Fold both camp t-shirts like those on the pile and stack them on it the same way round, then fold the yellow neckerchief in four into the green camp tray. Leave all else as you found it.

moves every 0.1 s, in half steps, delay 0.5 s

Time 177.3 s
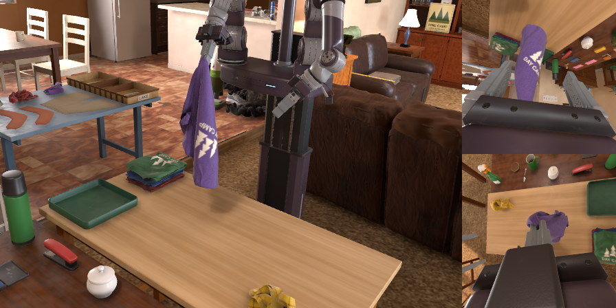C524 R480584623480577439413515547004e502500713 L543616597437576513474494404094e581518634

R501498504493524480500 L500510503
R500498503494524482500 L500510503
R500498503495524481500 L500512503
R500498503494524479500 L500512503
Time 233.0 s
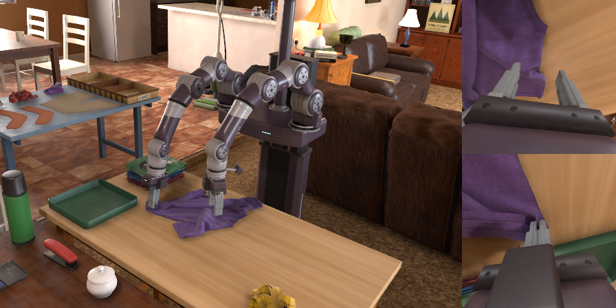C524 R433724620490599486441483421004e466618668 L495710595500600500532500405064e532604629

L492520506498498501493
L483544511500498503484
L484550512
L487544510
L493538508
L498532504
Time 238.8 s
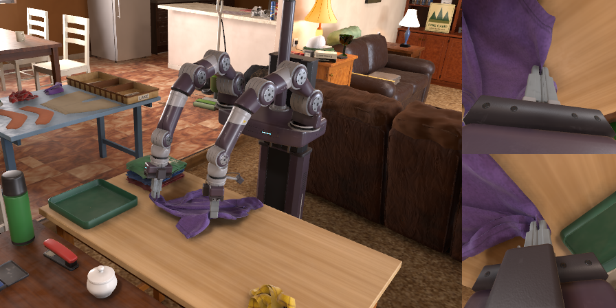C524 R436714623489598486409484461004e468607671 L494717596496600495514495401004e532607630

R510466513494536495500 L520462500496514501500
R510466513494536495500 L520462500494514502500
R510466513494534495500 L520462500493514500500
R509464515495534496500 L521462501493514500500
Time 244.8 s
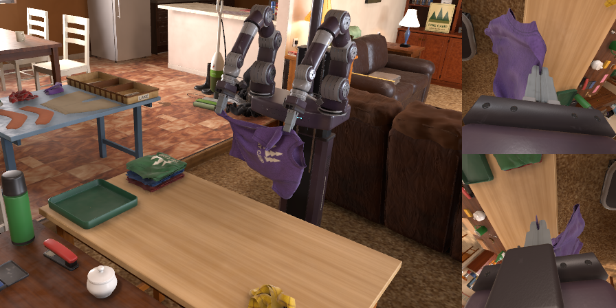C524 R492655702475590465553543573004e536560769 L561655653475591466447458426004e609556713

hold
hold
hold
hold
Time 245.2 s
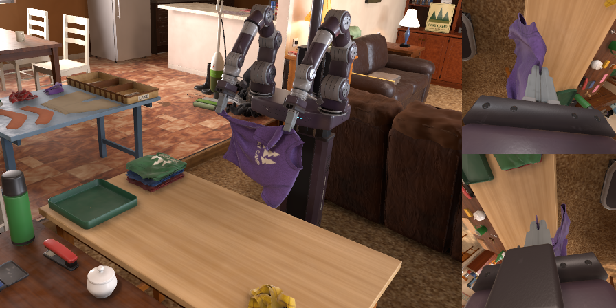C524 R493654703475590465553543573004e536560769 L561654653475591466447457426004e609556713

hold
hold
hold
hold
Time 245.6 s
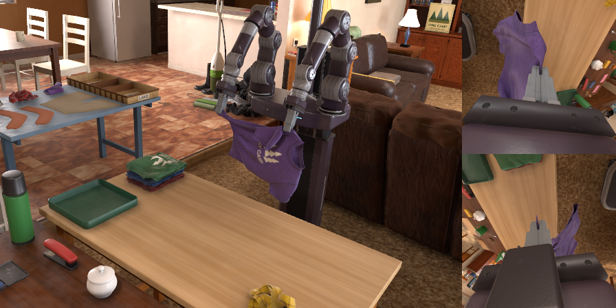C524 R493654703475590465553543573004e536560769 L561654653475591466447458426004e609556713

hold
hold
hold
hold
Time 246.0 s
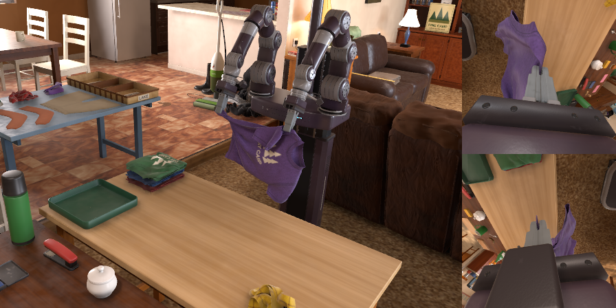C524 R493654703475590465553543573004e536560769 L561654653475591466447458426004e609556713

hold
hold
B506500500
B516500500
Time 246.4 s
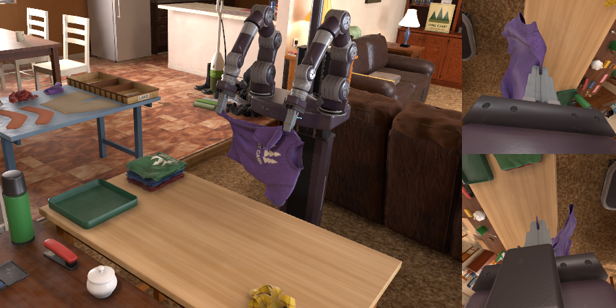C524 R493654703475590465553543573004e536560769 L561654653475591466447458426004e609556713

B528500500
B540500500
B549500500
B556500500
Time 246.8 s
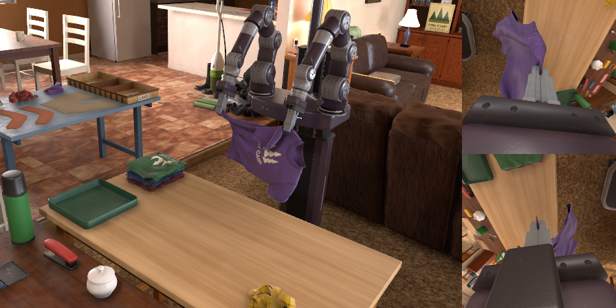C524 R493654703475590465553543573004e536560769 L561654653475591466447458426004e609556713

B560500500
B562500500
B561500500
B557500500
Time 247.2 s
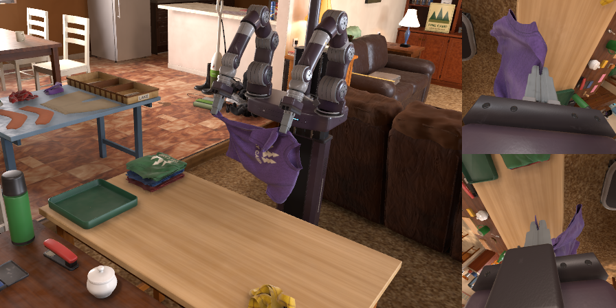C524 R487654694475590465553543573004e529560759 L555654645475590465447457426004e602556703

B550500500
B541500500
B531500500
B520500500
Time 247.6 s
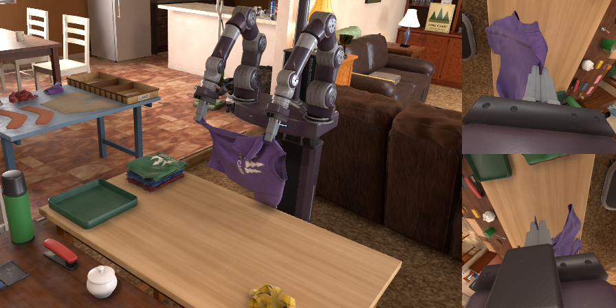C524 R471654673475590465553543573004e514560739 L539654623475591466447458426004e587556683

hold
hold
hold
hold
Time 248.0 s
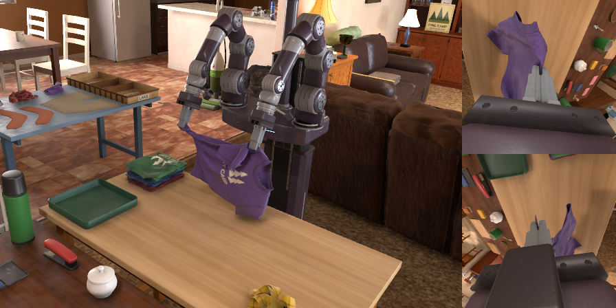C524 R456655653475590465553543573004e499560719 L524655603475591466447458426004e572556663

hold
hold
hold
hold
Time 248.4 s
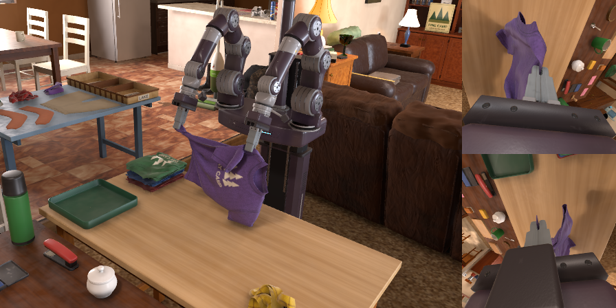C524 R454654651475590465553543573004e498560717 L523654601475591466447458426004e571556661

hold
R492518489502500499500e483504475 L492520493
R480540477e482506473 L484542482502500499500e462512456
R474548469503502498500e458510439 L479550476503500498500e474508469
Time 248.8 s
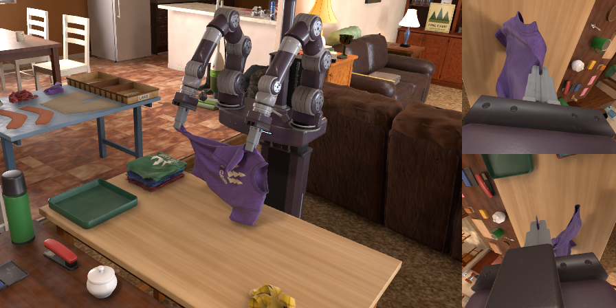C524 R454655651475590465553543573004e498560717 L523654601475591466447458426004e571556661

R474548469e456510436 L480550477503502498500
R477548473502500499500 L481550479
R479546476502500499500 L484550479502502499500
R479544476502502499500 L484548479502500499500
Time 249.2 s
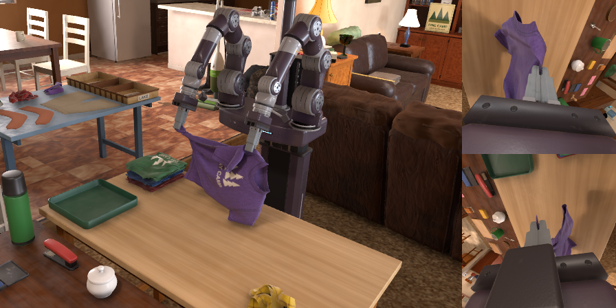C524 R454657649476591466553542574004e494562712 L522657600475591466447458426004e567557656

R479546476502502499500 L484550479500500497500
R479548473502500499500 L483550478500500497500
R479548473 L483550478502500499500
R479548473500500500500 L485550477502500499500
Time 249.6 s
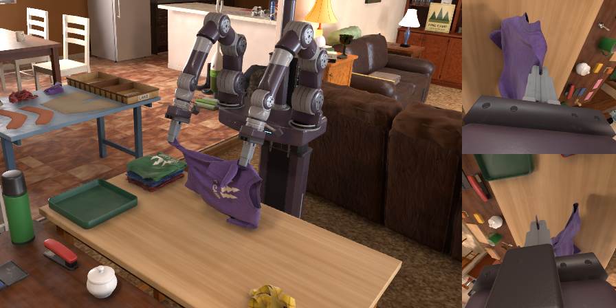C524 R448667643477592468554539575004e488564701 L518668595477592469446461425004e561562649

R479548473 L485550477503500498500
R479548473502502499500 L483550475
R479548476 L483550475502502499500
R482546476500500500500 L486550478503502498500
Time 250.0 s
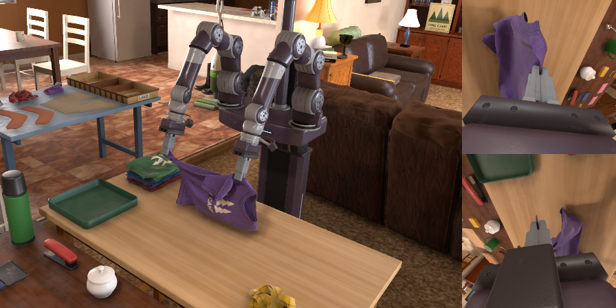C524 R444678637478593470555537575004e481572692 L514679590479593470445463425004e554570640

R483546478500500500500 L487550480503500498500
R484544479 L489548483
R487544482 L491546484502500499500
R488542484 L491546484503500498500
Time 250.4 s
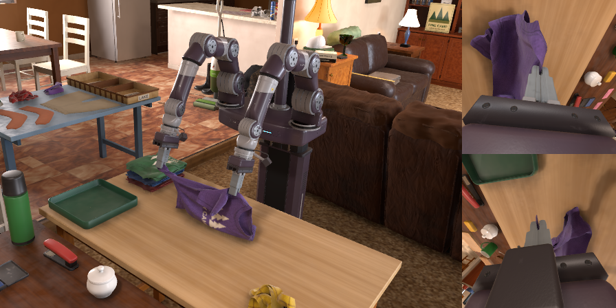C524 R439689630479594472555535576004e476582683 L510690585480594473445466424004e547579632

R488542484 L491546484503500498500
R488542484 L493546488503500498500
R492540486 L493542488503500498500
R493534488 L493538490503500498500
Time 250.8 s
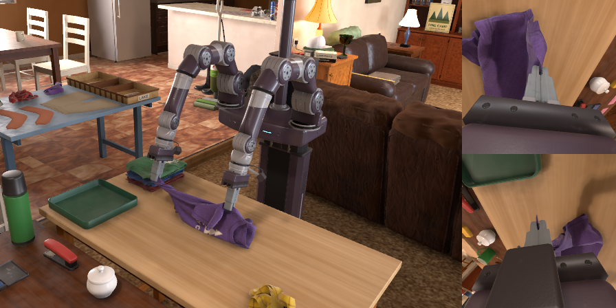C524 R435699625480594473556534576004e471592677 L507702580482595475444469423004e543589625

R493530490 L494534492503500498500
R495526494 L495530494503500498500
R496522495 L496526495503500498500
R496518495 L498522497503500498500
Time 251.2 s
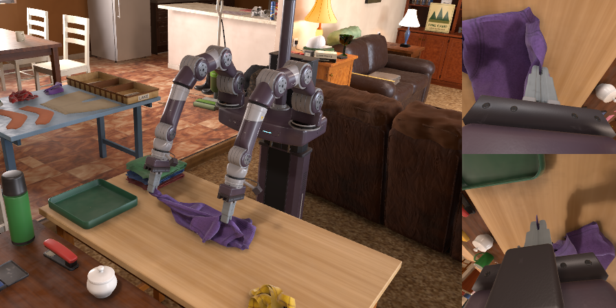C524 R432709621480594473556534576004e469602673 L505713577484596478443473422004e539599620

R496514495 L499518498
R499508498 L499510498
hold
hold
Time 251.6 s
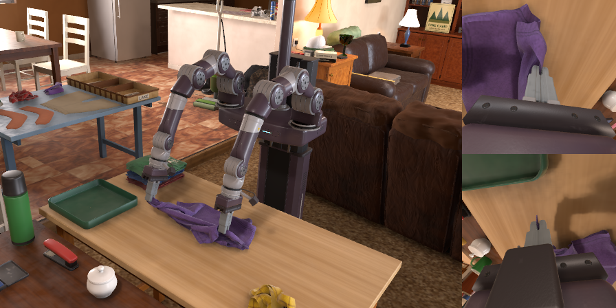C524 R430717618480594472556534576004e467609670 L503721574486597481443477421004e537608617

hold
L501498502502500499500
R501498502500500500510
R500498500500500500509
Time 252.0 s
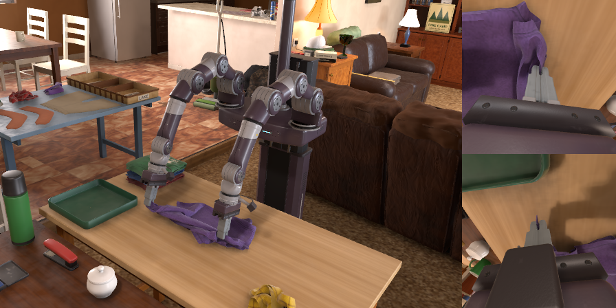C524 R429720617480594472556535576004e466613669 L502725573487598483443479421004e536613616

R500498500500500500511
hold
R501498502500500500516
hold
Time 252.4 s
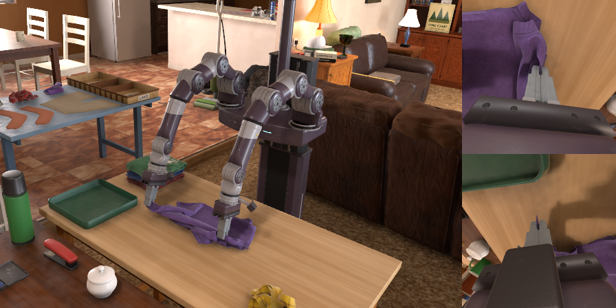C524 R430720617479594472555535576007e466613669 L502725573488598483443479421004e536613616

R500496500502498499512
R501496502502496499500
R501492504503492500509
R499474508508482501500
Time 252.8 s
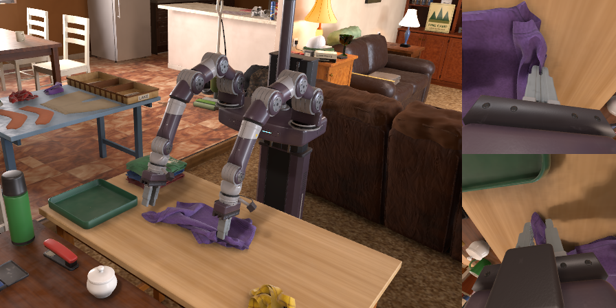C524 R429720617480594472556535576025e466613669 L502725573488598483443479421004e536613616

R500456513514472502508
R502452513514468502500
R504460512514468502500
R504472509511466502500
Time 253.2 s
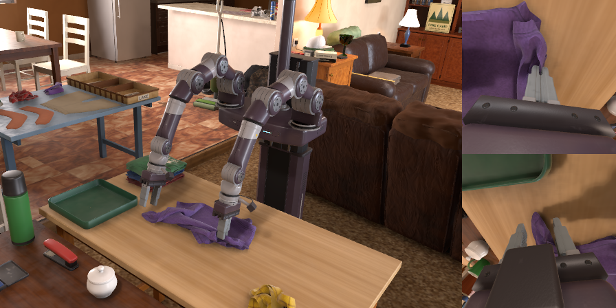C524 R429720616481594473555534577050e466613669 L502725573488598483443479421004e536613616

R508484507508464501504
R510488507508464501500
R512488506507464502500
R515488503507464502500
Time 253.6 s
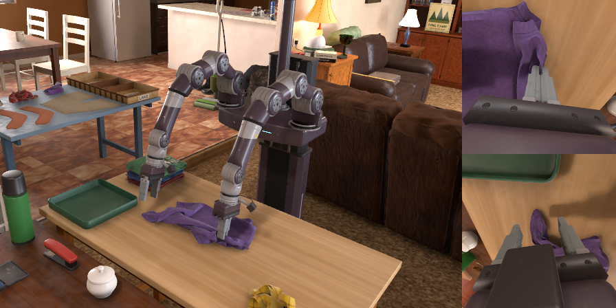C524 R429713619484596477539528588067e466607670 L502725573488598483443479421004e536613616

R517488502508464504504
R517490502508464504500
R517490502507464502500
R518492501507464502500
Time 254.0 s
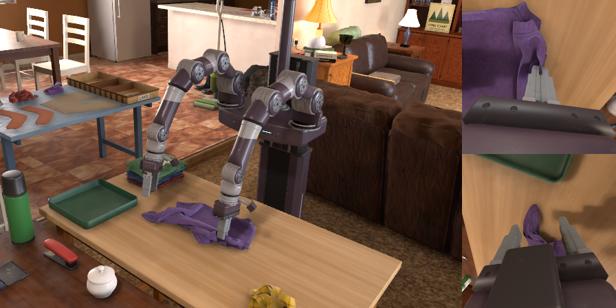C524 R431709620488597480513521597071e466604671 L502725573488598483443479421004e536613616

R520492503508464501504
R518494501508464501500
R517494499507464502500
R517494499507464502500
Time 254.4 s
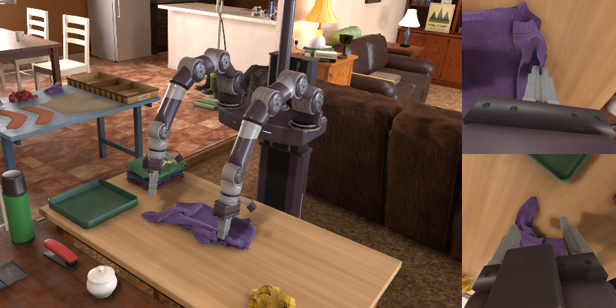C524 R434707620491598483485516598075e467602671 L502725573488598483443479421004e536613616

R516494501507466502500
R511496502504480502500
R504498502500494500503
hold
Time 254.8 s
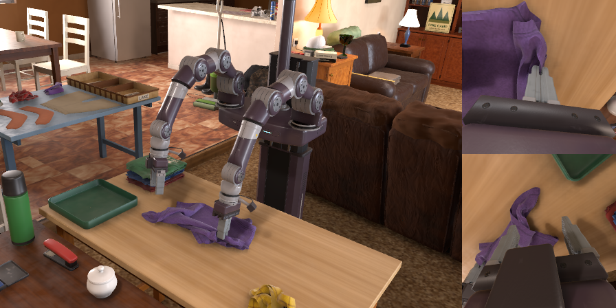C524 R438705620493599486458510590079e469600670 L502725573488598483443479421004e536613616

hold
hold
hold
R508498501504484502500
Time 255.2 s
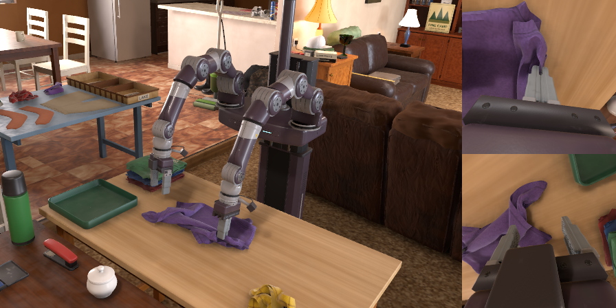C524 R441704620494599489438505579079e470600669 L502725573488598483443479421004e536613616

R513496500507470502503
R514496499507464502500
R512498499507464502500
R512498499506464501500
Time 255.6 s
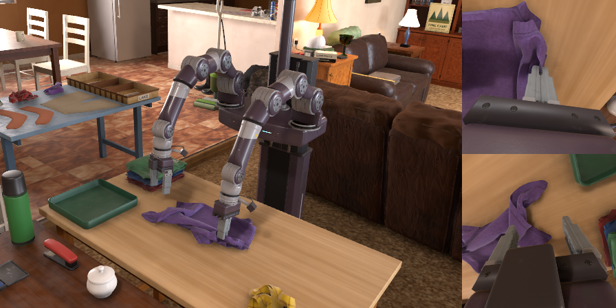C524 R441705620495599489438506579082e470600670 L502725573488598483443479421004e536613616

R510498500503462500500
R510498500501462502500
R509498498501464502500
R509498498503464500500
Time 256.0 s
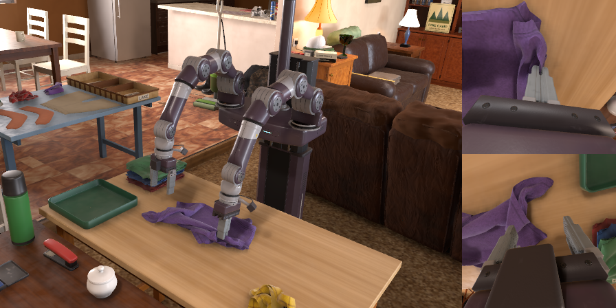C524 R443704620495600492423501563085e471600669 L502725573488598483443479421004e536613616

R509498498503464500500
R509498498502464499500
R510498500502464499500
R510500500503462500500
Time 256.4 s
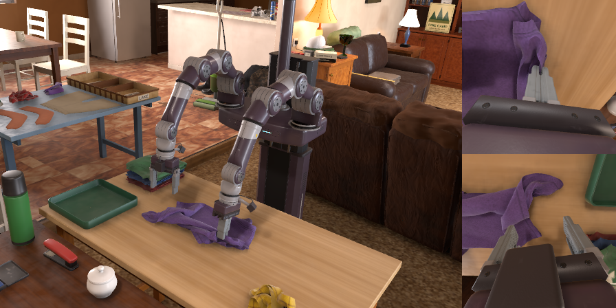C524 R445704619496600493407499536085e472600668 L502725573488598483443479421004e536613616

R510500500503462500500
R509498498503464500500
R507498500501464502500
R507500500500464500500
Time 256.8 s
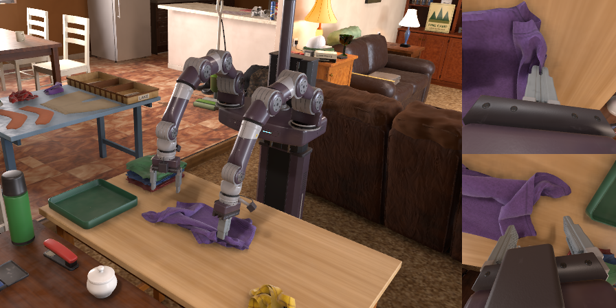C524 R447704619498600494401499512085e473601667 L502725573488598483443479421004e536613616

R507500500502464499500
R507498500503464500500
R507498500503464500500
R507500500501464502500
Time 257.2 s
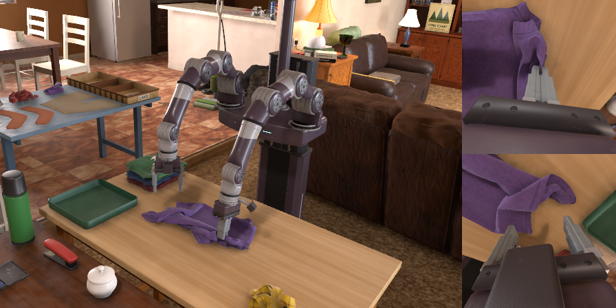C524 R449704618499600496401499483085e474601666 L502725573488598483443479421004e536613616

R507500500501462502500
R507500500503462500500
R506500498502464499500
R504502499502464499500
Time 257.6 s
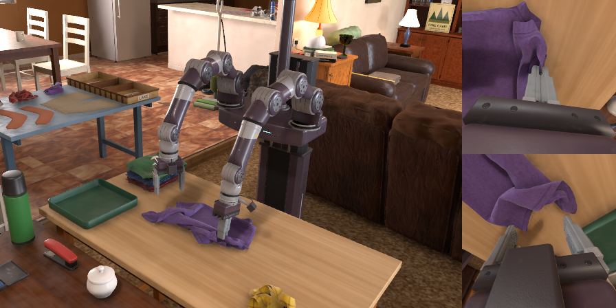C524 R450705617500600498412499453085e474602665 L502725573488598483443479421004e536613616

R506502501503466500500
R504500502501480502500
hold
hold
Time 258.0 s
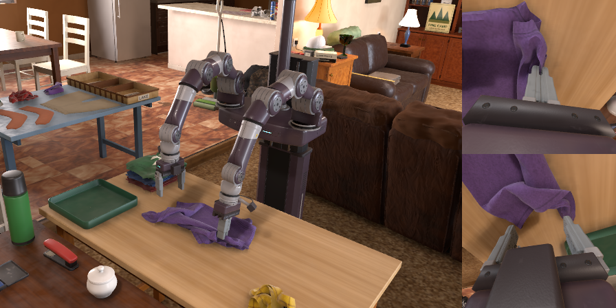C524 R452705617501600499429500430085e475603664 L502725573488598483443479421004e536613616

hold
R501498504500500500497 L502482503503500498527
R504500509500500500493 L505462506504502495532
R509502518 L510444513507502492500
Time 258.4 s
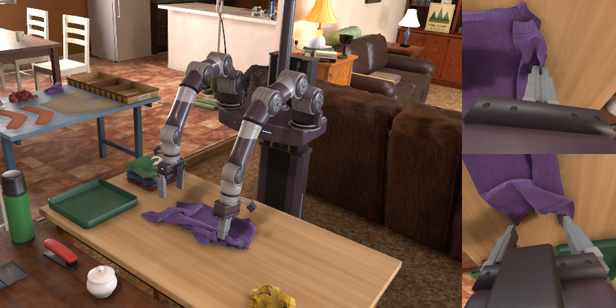C524 R452706617500600501441501419085e475604664 L502725573488598483443479421004e536613616

R512504526497500500495 L515436519510500493505
R511504527 L519450521510500493500
R511504527500500500496 L521472524510500493504
R511506524 L525486529508500494500
R511508522500500500496 L531490537505500496504
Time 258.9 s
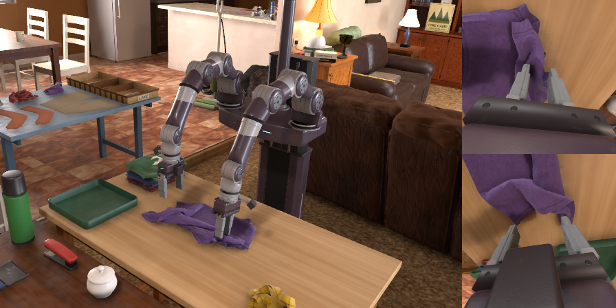C524 R453706618500600501441501419078e476603665 L503720574490598486442482421036e537607617

R513508523 L540492545505500496500
R514508525500500500496 L546492553505500496504
R513510523 L550494560505500496500
R511512522502500499496 L555496566506500495504
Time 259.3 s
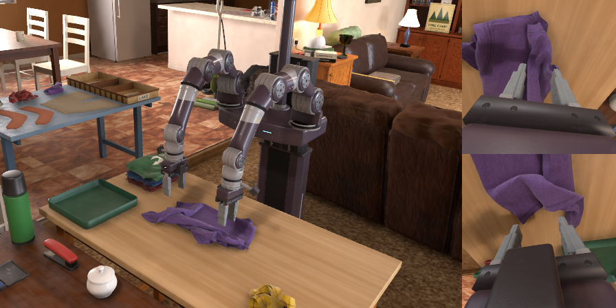C524 R455707623500600499441500419069e476600666 L506711578494599492441490420045e538601618

R513512520 L562498571506500495500
R513512520500500500500 L562498571505500496500e525480526
R508508514 L541498547503500498500e517492519
Le504500505
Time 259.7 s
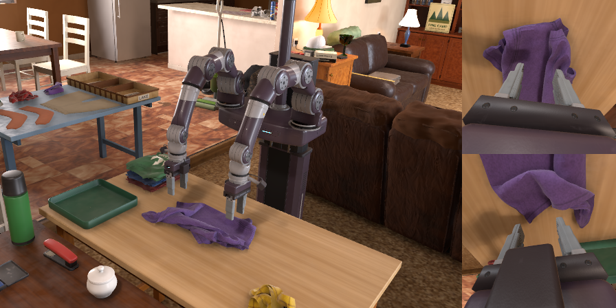C524 R457709627500600499441500419061e477599668 L514710587497600495441494419053e541594621

hold
hold
hold
hold
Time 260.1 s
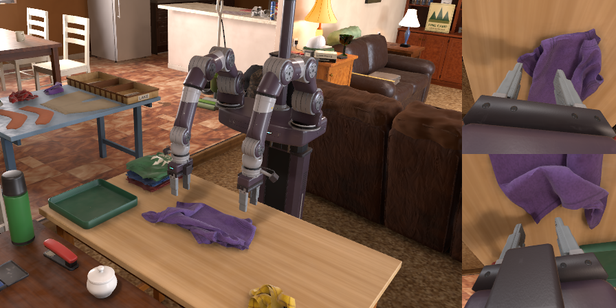C524 R460713631501600500441500419057e477600668 L527709602499600498441498419057e545588626

R502496503
hold
hold
hold
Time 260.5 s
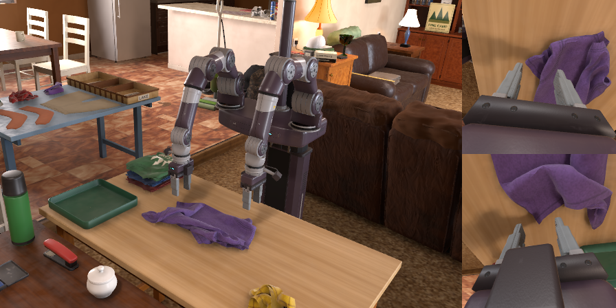C524 R460713632501600500441500419057e477600669 L528709604500600499441499419057e546588627

R498506501500486500497 L497512512500500500496
R497512502500472500493 L494524522500500500491
R496516501500468500500 L494528522
R496518501500466500497 L495528519500500500496
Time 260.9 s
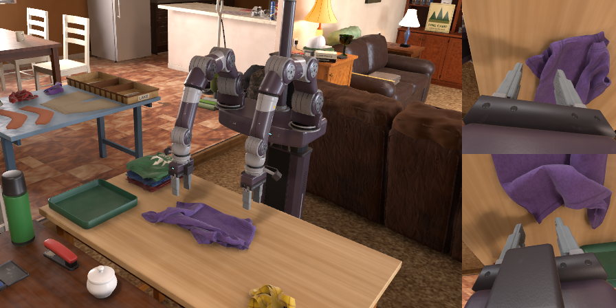C524 R460713632500600500441500419057e478600669 L529709604500600499441499419057e546588627

R498520501498466501500 L496530518
R498520501498468501496 L497528515500500500496
R498522501501468502500 L498528514
R498522501500470500500 L498528511
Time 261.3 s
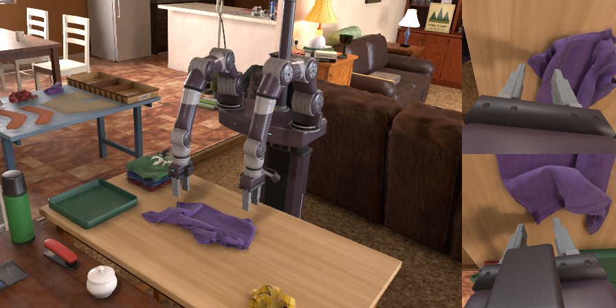C524 R459715632501600500455500411050e477602668 L527714607500600499441500419048e544591627

R500524503498480501500 L499528508
R500524503498492501495 L500528507500500500496
R500526503 L499530506
R500526503500500500500 L500528503
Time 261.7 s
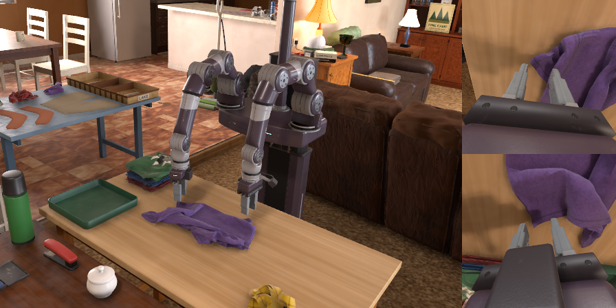C524 R459720632500600500477500403043e476605667 L526720610501600500441500419040e541595627

R500516503 L502516503
R501504502
hold
hold
